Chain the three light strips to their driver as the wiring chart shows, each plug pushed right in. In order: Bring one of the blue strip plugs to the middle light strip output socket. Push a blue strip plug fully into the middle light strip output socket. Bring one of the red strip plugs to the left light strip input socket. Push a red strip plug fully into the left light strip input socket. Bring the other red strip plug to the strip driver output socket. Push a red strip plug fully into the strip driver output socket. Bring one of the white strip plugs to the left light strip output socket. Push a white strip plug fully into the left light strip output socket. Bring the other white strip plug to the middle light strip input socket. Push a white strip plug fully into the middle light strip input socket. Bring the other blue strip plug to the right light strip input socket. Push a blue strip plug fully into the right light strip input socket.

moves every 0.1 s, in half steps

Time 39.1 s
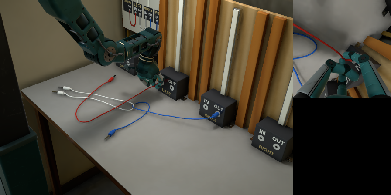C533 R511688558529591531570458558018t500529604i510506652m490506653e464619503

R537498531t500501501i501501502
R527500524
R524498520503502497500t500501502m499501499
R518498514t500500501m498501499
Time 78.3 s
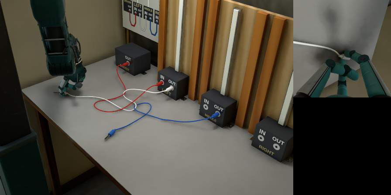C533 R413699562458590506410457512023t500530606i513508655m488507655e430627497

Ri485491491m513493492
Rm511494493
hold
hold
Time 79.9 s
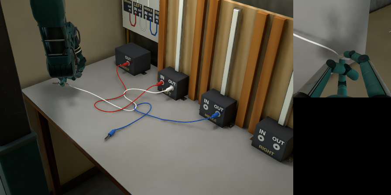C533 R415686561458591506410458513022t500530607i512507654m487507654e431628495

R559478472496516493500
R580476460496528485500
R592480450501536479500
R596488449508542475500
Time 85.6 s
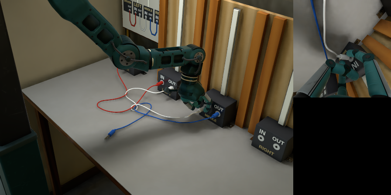C533 R553688512540590520568457560033t500530607i519511653m481511653e482615489

hold
hold
hold
hold
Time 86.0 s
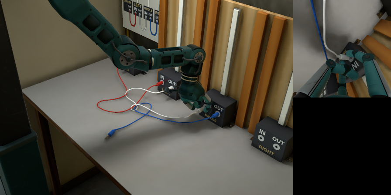C533 R553688513540590520568457560032t500530607i519511652m481511653e482615489

R492502492500496500500
R485504483500492500500
R483504482
R486502485
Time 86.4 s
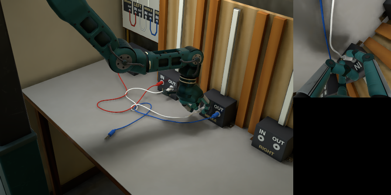C533 R551688510539590521566457562032t500530607i519511652m481511653e479617487

R490502492
hold
R500500500
hold
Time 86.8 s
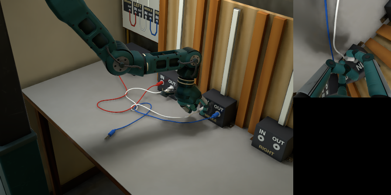C533 R549688509539590521566457562032t500530607i519511652m481511653e477618486

Ri492495500m508495500
hold
hold
hold
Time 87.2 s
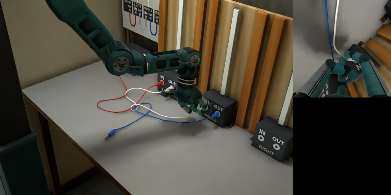C533 R550688509539590521566457562022t500530607i512507653m488507653e477618486

hold
hold
R500500500
hold
Rt500499498
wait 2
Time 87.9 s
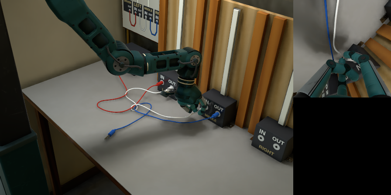C533 R550688509539590521566457562020t500529605i512507653m489506653e477618486

R505500503
R508500508
R514500513
R516500514t500501501i499499499
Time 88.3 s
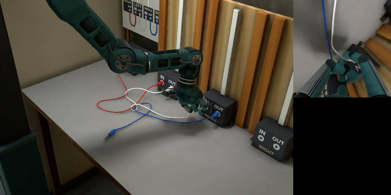C533 R551689510538590521566458562019t500529605i510506652m489506653e479617487

R524498518t500501502i499499500m501499499
R529498523
R535498528i500500502
R539498531t500499498
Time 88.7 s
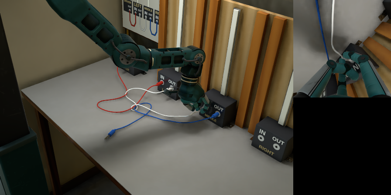C533 R553689512538590520566458562019t500530607i510506652m489506652e483613489

Ri501501502m501499500
hold
R518498512
R512498507
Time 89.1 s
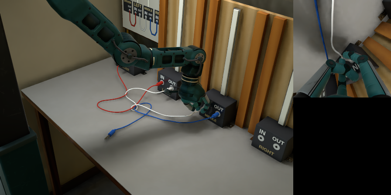C533 R553689512538590521566458562018t500529605i510506653m489506652e484613489

R507500502
R502500501t500501501i501501499
R502498501t500501502i501501498
Rm501499500
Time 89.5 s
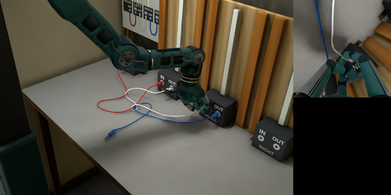C533 R553688512539590521566457562020t500530606i511506652m489506652e482615488

hold
Rt500499498
Ri508505499m492505500
R502500501m492505499
Ri508504499
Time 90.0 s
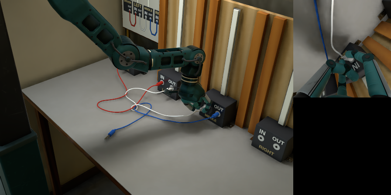C533 R553688512539590521566457562029t500529604i518510650m484509652e482615488

Ri507504501m492505500
Ri503502502m496502501
Rt500501501i500500502
Rt500501502m501500500
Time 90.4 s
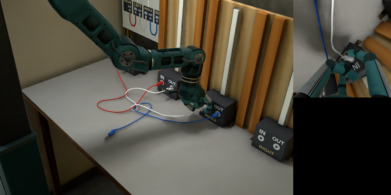C533 R553688512539590521566457562036t500529605i521512652m479512653e482615488

hold
hold
hold
R493488496
R478476489500502500500
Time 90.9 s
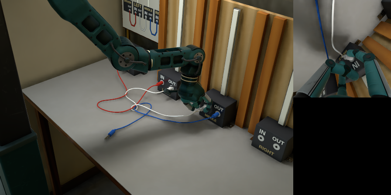C533 R552687511539590521566457562035t500530606i520512652m479512652e481615488

R454472483504518505500
R433474483508536508500
R427482484517548502500
R430492488523554494500
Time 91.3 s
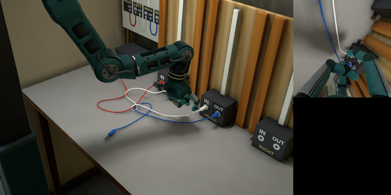C533 R539682508543589518580454538035t500530606i520512652m479512652e469623483

R437498488526558495500
R444498490526558503500
R448500493525558510500
R452500492525558516500
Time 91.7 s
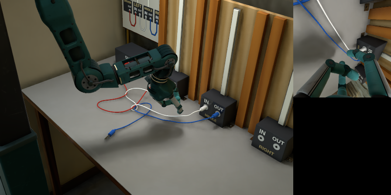C533 R527682506547587514588454493034t500530606i520512652m479512652e454629477

R452500492524556520500
R452500492525554522500
R452500492523554525500
R450500491520552530500
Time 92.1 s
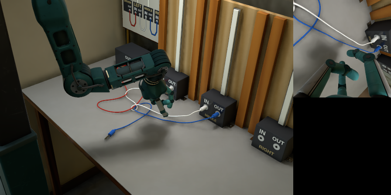C533 R517682504537592512583473451035t500530606i520512652m479512652e447631474

R448500491520554528500
R450500491518556522500
R450500493513558517500
R452498492509560516500
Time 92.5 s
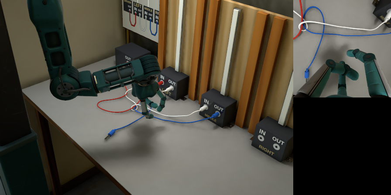C533 R506681502526596510558492419034t500530606i520512652m479512652e438632471

R453500494503562518500
R455500494498560521500
R455500494492558523500
R457502495485556523500
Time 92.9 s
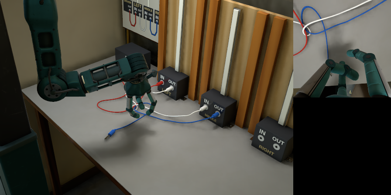C533 R496682501513599498519495402035t500530606i520512652m479512652e429631469

R455504496477556523500
R455504496473554522500
R453506496470554520500
R451508497467552517500
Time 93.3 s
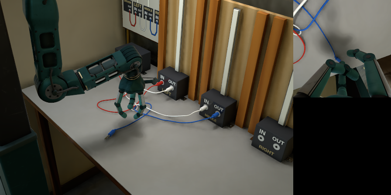C533 R485683499492597476482475405034t500530606i520512652m479512652e428631467

R451512495466548513500
R450514493468544511500
R450518493473538507500
R455518496480528501500
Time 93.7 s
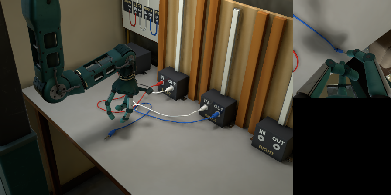C533 R475686497477589460458454422035t500530606i520512652m479512652e429631466

R465514495488516501500
R478510496
R489506499
hold
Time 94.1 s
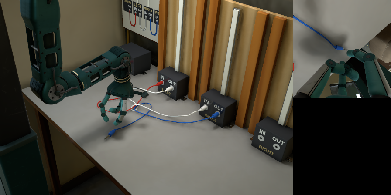C533 R470688496475587458455451425035t500530606i520512652m479512652e427631464

hold
hold
R500518500
R500538500500502500500
R500544500
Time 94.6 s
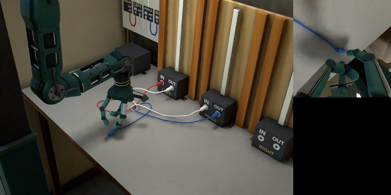C533 R470693496474587458454451426034t500530606i520512652m479512652e427631464

R500542500
R500534500
R500524500
R501514502
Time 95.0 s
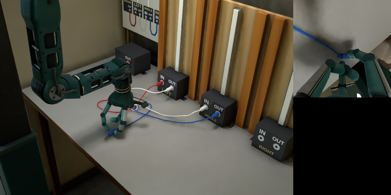C533 R470699496474587458454451426035t500530606i520512652m479512652e428631465

R500510500
hold
hold
hold
Ri492495501m508495501
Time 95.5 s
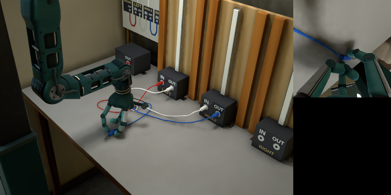C533 R471700496474587459454451426035t500530606i520512652m479512652e428631465

hold
Ri492495500m509495500
Ri490494498
Ri488493496m506496498
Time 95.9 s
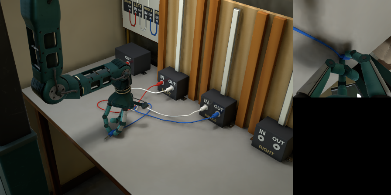C533 R471700496474587458454451426025t500530606i515508654m487508654e428631465

Ri486492494m508495497
Ri484491491m510494495
Ri483490491m512493494
Ri484491490m514492492
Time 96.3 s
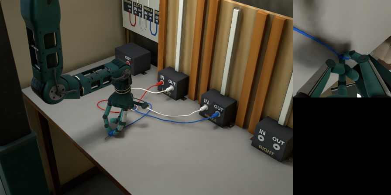C533 R471700496474587458454451426023t500530606i513507654m487507654e428631465

Ri484491490m515491491
hold
Ri483490490m516491490
R499502502
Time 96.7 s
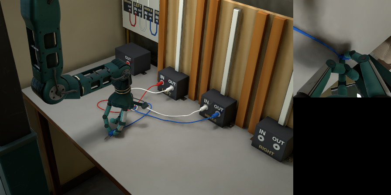C533 R471700496474587458454451426022t500530606i513507654m488507653e428631465

R499494502m516491490
R501484502
R500468500
R499456498
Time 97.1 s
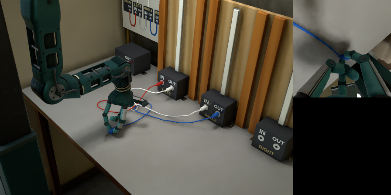C533 R470696497474587459454451426022t500530606i513507654m488507653e427631464

R500452500
R500456500500500500500
R500472500
R500490500
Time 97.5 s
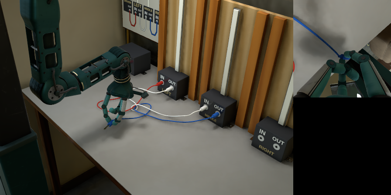C533 R470688496475588459454452425022t500530606i513507654m488507653e427631464

hold
hold
R515492494500498500500
R532484487504492499500
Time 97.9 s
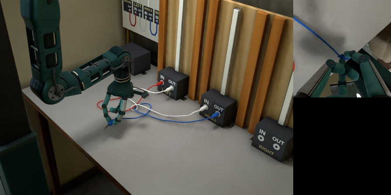C533 R471687496475587459455452425022t500530606i513507654m488507653e427631465

R552478480516478498500
R567476471524464496500
R571480470528456490500
R565486472529452486500
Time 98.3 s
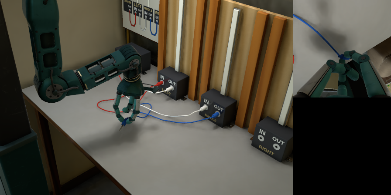C533 R485683491486594469472466410022t500530606i513507654m488507653e428631467

R559492474526450482500
R557494474524450481500
R555496475519450480500
R554498477515448479500
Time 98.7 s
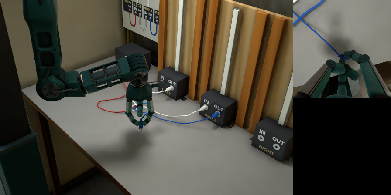C533 R497681486507599485503485401022t500530606i513507654m488507653e429631470

R554500477511446480500
R554500477507446481500
R556500477502446483500
R556500479497446482500
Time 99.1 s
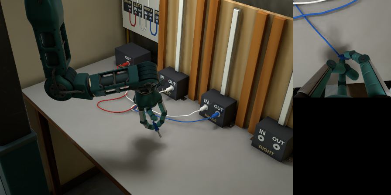C533 R509681482524597498539488409022t500530606i513507654m488507653e437632470

R556500479490448478500
R556500479485450475500
R554500479479452477500
R552500480475452478500
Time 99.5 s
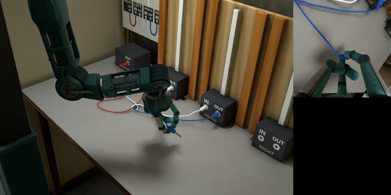C533 R522681477540592501566471431022t500530606i513507654m488507653e445631469

R552500480472452483500
R551500480472452487500
R551500482470452489500
R549500483469452494500
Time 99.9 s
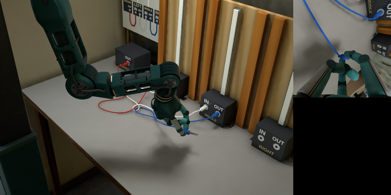C533 R533681473550587499581453465022t500530606i513507654m488507653e453630470

R551498482468452498500
R551498480470450504500
R555498481474450509500
R558500478475452515500
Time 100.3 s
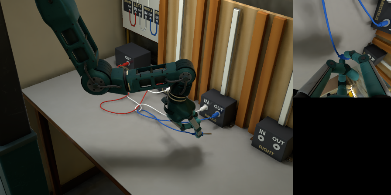C533 R544681469549587499587451507022t500530606i513507654m488507653e465626470

R562500477476452511500
R566500476478450504500
R569502473481450493500
R571504470483450484500
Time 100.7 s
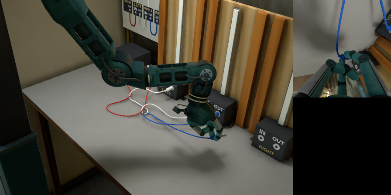C533 R558682464546589502579458545022t500530606i513507654m488507653e479619470

R574508467484454479500
R577512469486458479500
R569514473489470484500
R558516478493484489500
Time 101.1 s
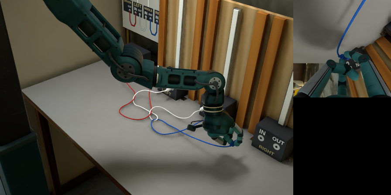C533 R573684458555583509556455570022t500530606i513507654m488507653e487613468

R541512485
R523506492
R510502497
hold
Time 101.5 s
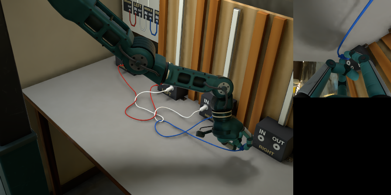C533 R580686456557582509553455572022t500530606i513507654m488507653e495606467

hold
hold
hold
hold
R499498498e494514500
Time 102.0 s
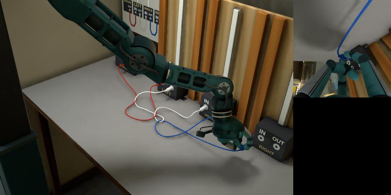C533 R580686456557582509553455572022t500530606i513507654m488507653e495606467

Re489526499
Re487532499
Re488534501
Re488540501
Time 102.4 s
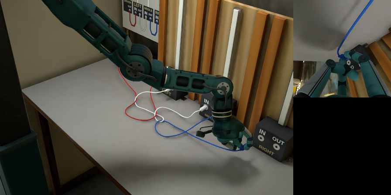C533 R580686455557582509553455572022t500530606i513507654m488507653e493612467

Re488544501
Re490544501
Re492546500
Re494548500
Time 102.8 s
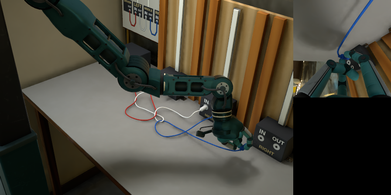C533 R580686455557582509553455572022t500530606i513507654m488507653e491621467

Re496548499
Re498546501
Re500544500
Re500542500
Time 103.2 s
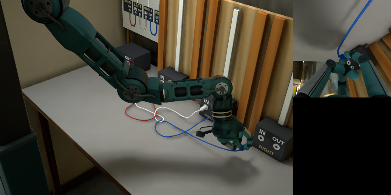C533 R580686455557582509553455572022t500530606i513507654m488507653e490632467

Re502540499
Re504538499
Re504536499
Re504532499
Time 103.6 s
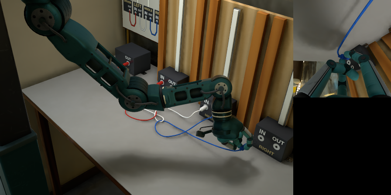C533 R580686455557582509553455572022t500530606i513507654m488507653e491640467

Re504528499
Re504524499
R500502500e504520499
Re502514499
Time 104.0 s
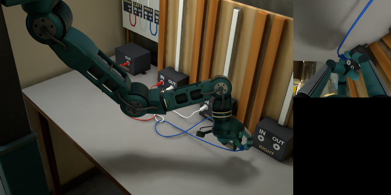C533 R580686455557582509553455572022t500530606i513507654m488507653e492645467

hold
hold
hold
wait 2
R503502503500498500500
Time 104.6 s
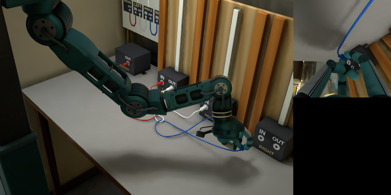C533 R580686455557582509553455572022t500530606i513507654m488507653e492646467

R517508510502496499500
R531512516501494498500
R534510518
R529506517
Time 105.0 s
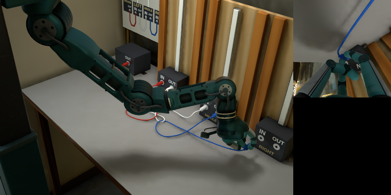C533 R585688458557581512550454573022t500530606i513507654m488507653e495643467

R517502510
hold
hold
hold
